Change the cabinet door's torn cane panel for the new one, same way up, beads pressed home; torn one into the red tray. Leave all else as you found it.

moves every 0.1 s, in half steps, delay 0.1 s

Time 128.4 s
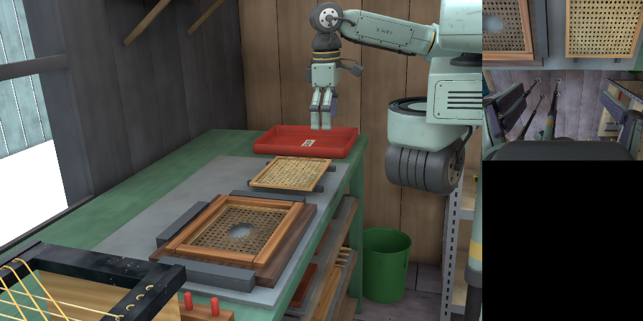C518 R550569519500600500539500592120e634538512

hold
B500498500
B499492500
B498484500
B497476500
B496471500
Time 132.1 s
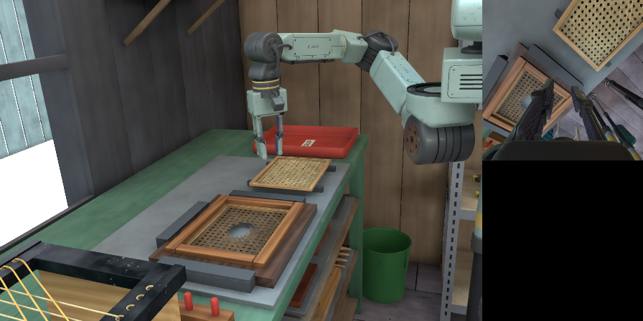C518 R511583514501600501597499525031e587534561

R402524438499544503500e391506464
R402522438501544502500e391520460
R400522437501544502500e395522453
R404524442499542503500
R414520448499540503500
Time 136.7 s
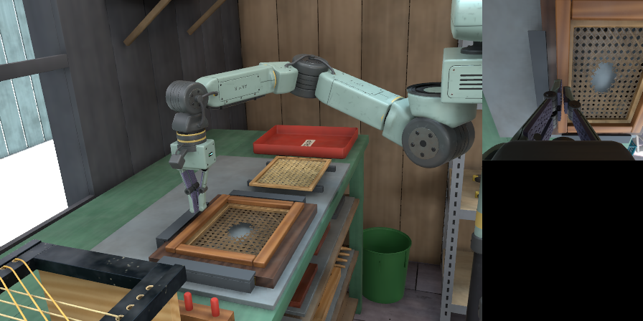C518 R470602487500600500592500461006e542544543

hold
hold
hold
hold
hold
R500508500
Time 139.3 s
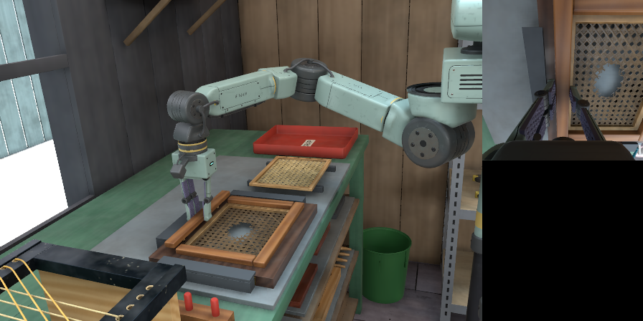C518 R470607487500600500592500461023e541546543

R500474500
R499482498
hold
hold
R489502501500498500500
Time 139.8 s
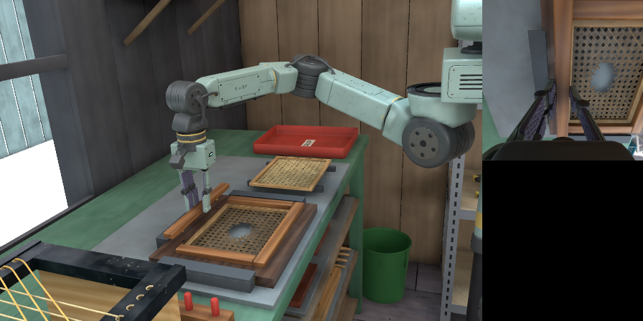C518 R470603487500600500592500461023e542544543

R476502501500494500500
R459500499500488500500
R447500498500486500500
R447502498500486500500
R452508498501486502500
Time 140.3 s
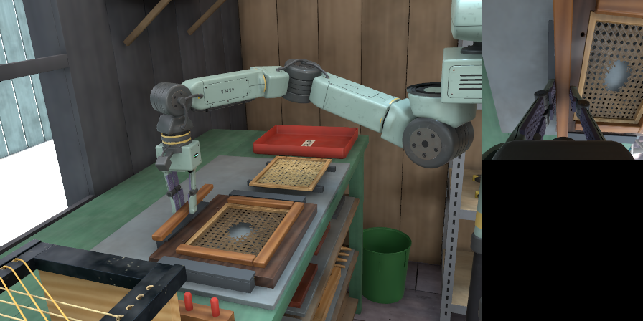C518 R461603487501600500595499469023e536546538

R470516500501492502500
R487524500
R496524500
R500520500500500500510
R502512499500500500509
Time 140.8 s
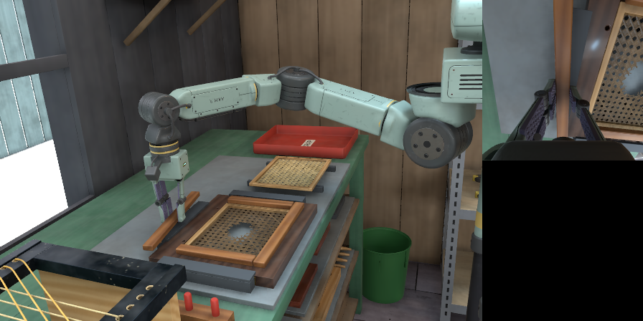C518 R455608487500600500597500474023e532549534

hold
hold
hold
hold
R500486500
R502470499500498500500
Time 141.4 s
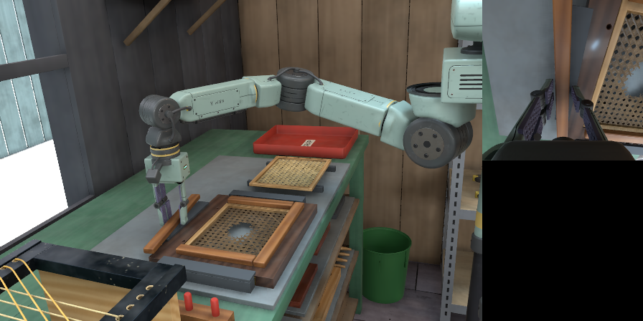C518 R455609487500600500597500474033e532550534

R508456489500488500500
R517452476500474500500
R525466458500456500500
R533486447500442500500
R538496439500436500500
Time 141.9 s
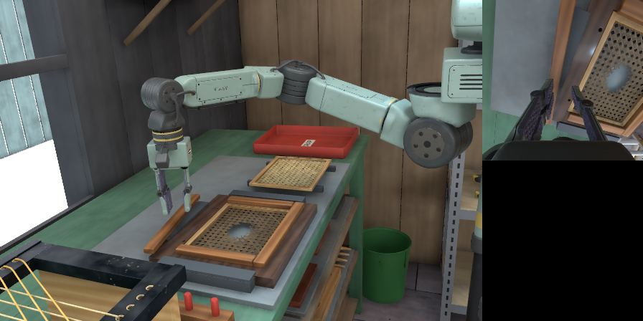C518 R459599480500600500600500499033e532545533

R540496439499436498500
R538496439499436498500
R538496439499436498500
R540496439500434500500
R540496439500436500500
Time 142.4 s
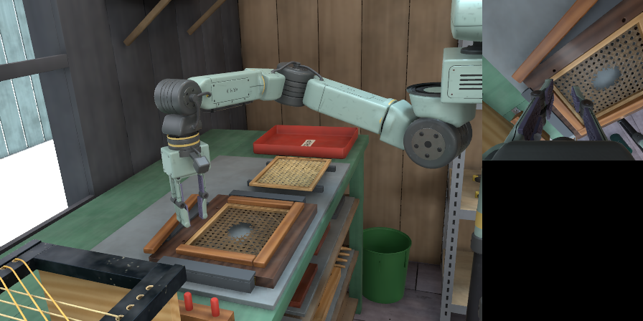C518 R470598464500600500582500557033e530546531

R538496439499436498500
R537496445499440498500
R527496457500454500500
R518498470500470500500
R509500486499486498500
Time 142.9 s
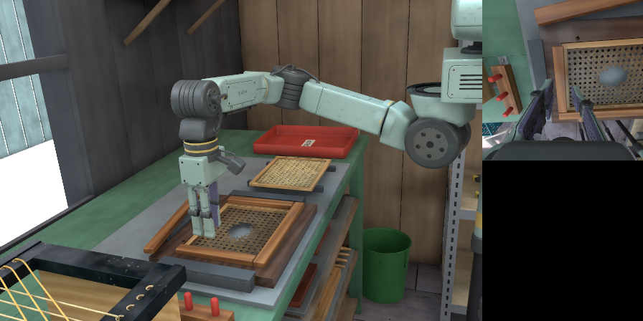C518 R479597450500600500543500590033e527547526

R503500496
R500500500500500500500
hold
R500502500
R500510500
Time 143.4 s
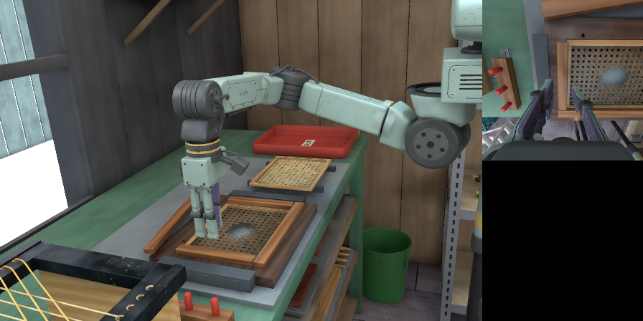C518 R480597448500600500539500592033e526547525

R500522500
R500538500
R500548500
R500542500
R500530500
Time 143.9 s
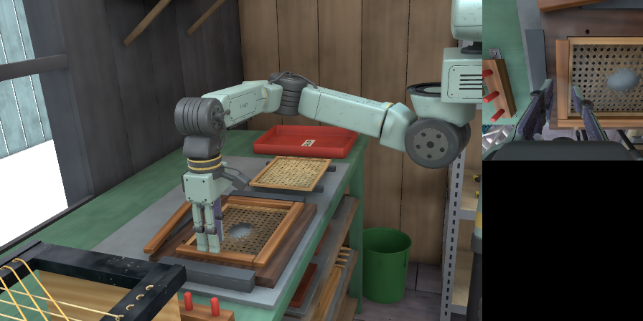C518 R480606448500600500540500592033e526551526

R500522500
R500518500
R500510500
R500504500
hold
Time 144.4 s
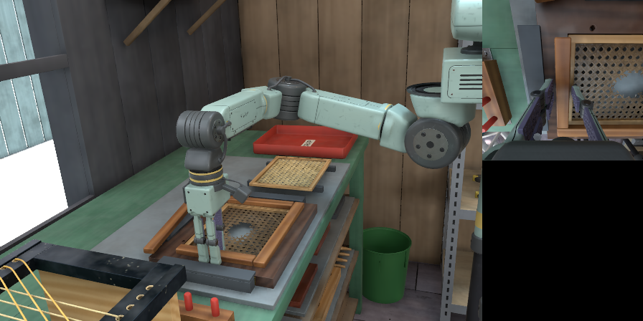C518 R480610448500600500539500592033e525554526

R500500500498500501468
hold
hold
hold
hold
hold
